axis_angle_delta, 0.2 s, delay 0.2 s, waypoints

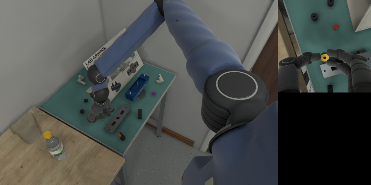R 493 -625 61, 15 -14 -98, -80 -59 -3, 14, tips 0 -21 159, 15 14 160, -15 16 160. Base. Camera 313 60 1071, -4 -65 -76, -100 5 0

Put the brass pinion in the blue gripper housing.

position: -2.3 -2.4 2.8; rotation: -0.06 -0.34 -0.94 20.3; gripper: 0.0; thumb: 0.0 0.2 -0.1; index: 0.0 -0.1 -0.1; middle: 0.0 -0.3 -0.1
base: 0.0 0.0 0.0
